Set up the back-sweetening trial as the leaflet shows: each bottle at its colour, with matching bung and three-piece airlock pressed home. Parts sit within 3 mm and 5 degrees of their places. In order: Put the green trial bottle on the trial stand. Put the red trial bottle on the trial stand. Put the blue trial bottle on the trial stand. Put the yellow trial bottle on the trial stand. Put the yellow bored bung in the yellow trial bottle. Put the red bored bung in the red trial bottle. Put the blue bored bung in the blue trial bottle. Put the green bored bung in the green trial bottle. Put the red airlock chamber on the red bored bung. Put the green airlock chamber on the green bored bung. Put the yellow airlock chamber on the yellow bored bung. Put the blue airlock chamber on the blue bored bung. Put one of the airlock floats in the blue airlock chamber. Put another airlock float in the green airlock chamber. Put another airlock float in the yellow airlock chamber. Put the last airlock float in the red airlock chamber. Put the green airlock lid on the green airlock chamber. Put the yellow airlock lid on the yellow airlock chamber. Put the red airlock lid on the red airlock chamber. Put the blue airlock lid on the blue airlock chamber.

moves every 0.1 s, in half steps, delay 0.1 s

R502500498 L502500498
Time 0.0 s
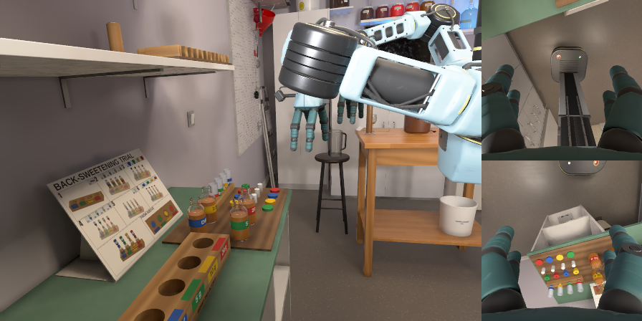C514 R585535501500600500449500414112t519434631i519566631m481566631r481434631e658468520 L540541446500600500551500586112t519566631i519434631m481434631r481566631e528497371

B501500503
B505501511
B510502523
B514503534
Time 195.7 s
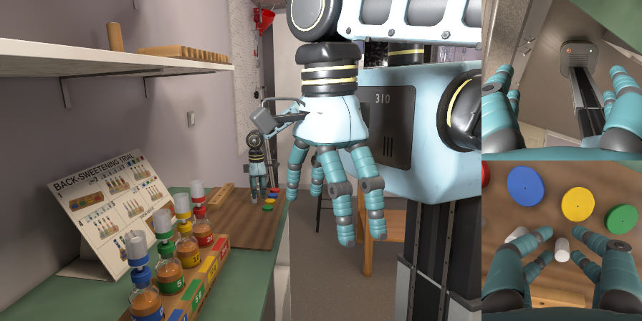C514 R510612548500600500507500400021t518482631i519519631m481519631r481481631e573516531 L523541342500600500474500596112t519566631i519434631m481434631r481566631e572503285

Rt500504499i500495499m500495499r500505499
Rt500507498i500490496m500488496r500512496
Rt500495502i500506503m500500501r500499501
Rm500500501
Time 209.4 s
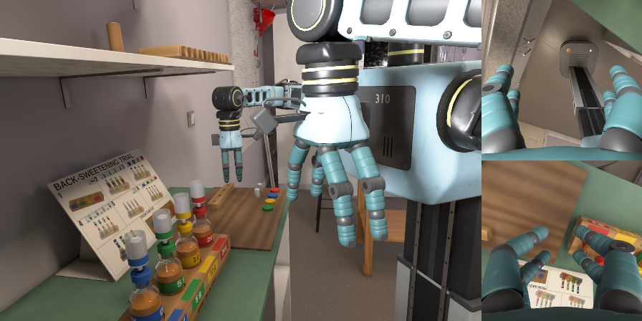C514 R490569476499600499507499400031t518477631i519523631m481523631r481477631e540517531 L524541342500600500474500596112t519566631i519434631m481434631r481566631e572503285

R539558629
R539560629
R539560629
R540558631
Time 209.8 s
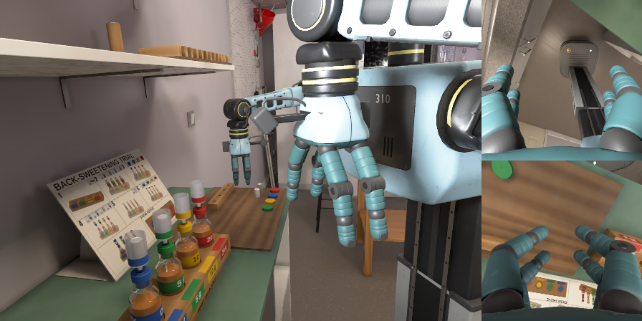C514 R496579497500600499507499400032t518476631i519524631m481524631r481476631e561516533 L524541342500600500474500596112t519566631i519434631m481434631r481566631e572503285

R540556631e569492487
R540554633e559498487
R540554633
R540552633
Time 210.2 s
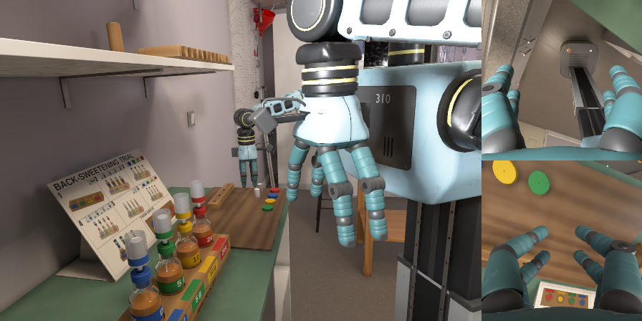C514 R502589518500600499507499400032t518476631i519524631m481524631r481476631e574514531 L524541342500600500474500596112t519566631i519434631m481434631r481566631e572503285

R540550633
R540548635e513506495
R540548635e504514499 Le500500500
R537544627e494520503
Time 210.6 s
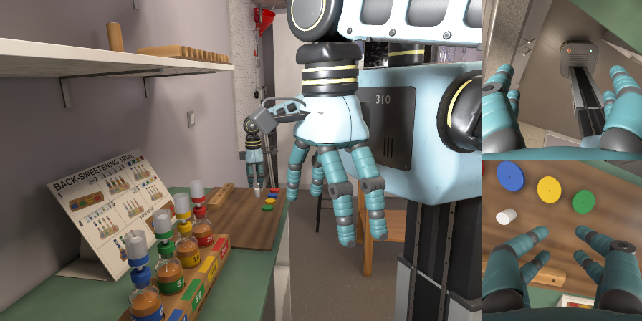C514 R508597540500600499507499400032t518476631i519524631m481524631r481476631e579514530 L524541342500600500474500596112t519566631i519434631m481434631r481566631e572503285

R533540618
R527536599
R521528579
R514516550
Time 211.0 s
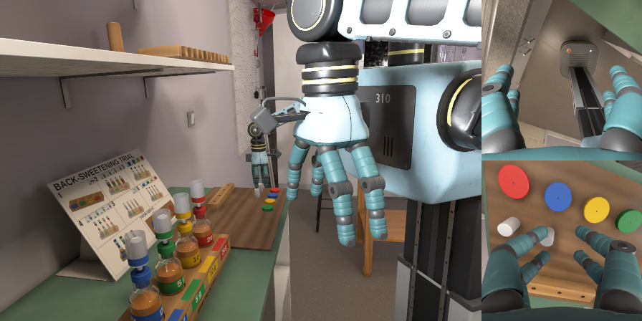C514 R513604559500600499507499400032t518476631i519524631m481524631r481476631e577517530 L524540342500600500474500596112t519566631i519434631m481434631r481566631e572502285

hold
R503502507
hold
hold
hold
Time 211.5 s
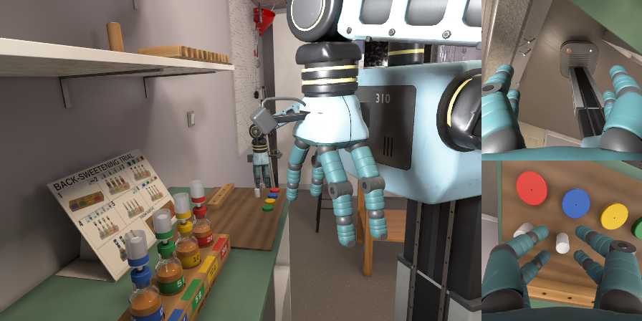C514 R515606564500600500507500400032t518476631i519524631m481524631r481476631e575518531 L524541342500600500474500596112t519566631i519434631m481434631r481566631e572502285

hold
hold
R501498496
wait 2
R502498498
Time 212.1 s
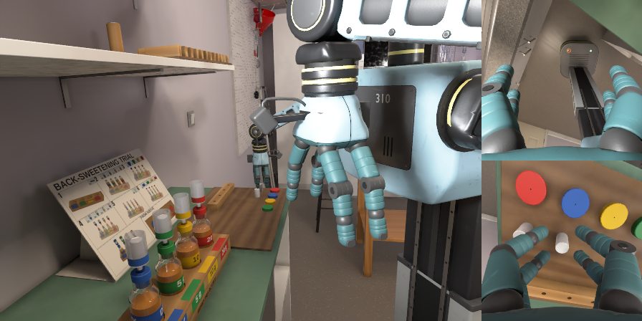C514 R514606563500600500507500400032t518476631i519524631m481524631r481476631e575518531 L524541342500600500474500596112t519566631i519434631m481434631r481566631e572502285

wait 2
R500512500
R500526500
R500532500
R500528498t500505500i500495500m500495500r500505500
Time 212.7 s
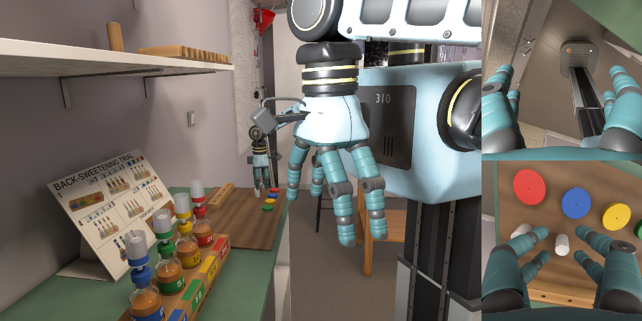C514 R514608564500600500507500400032t518476631i519524631m481524631r481476631e575518531 L524541342500600500474500596112t519566631i519434631m481434631r481566631e572502285

R500518500
Rt500505500i500495500m500495500r500505500
Rt500501500i500498500m500498500r500502500
R504500497t500508497i500489496m500489496r500511496
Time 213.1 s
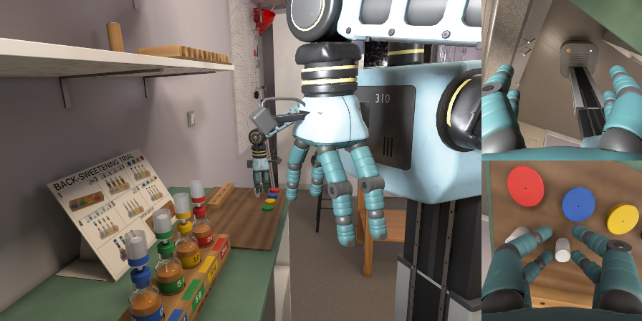C514 R514612564500600500507500400022t518481631i519519631m481519631r481481631e573519531 L523541342500600500474500596112t519566631i519434631m481434631r481566631e572502285

Rt500501500i500499500m500499500r500501500e502506500
Rt500506498i500491497m500490497r500510497
Rt500509496i500485494m500482493r500518493
Rt500498501i500503502m500500501r500500501
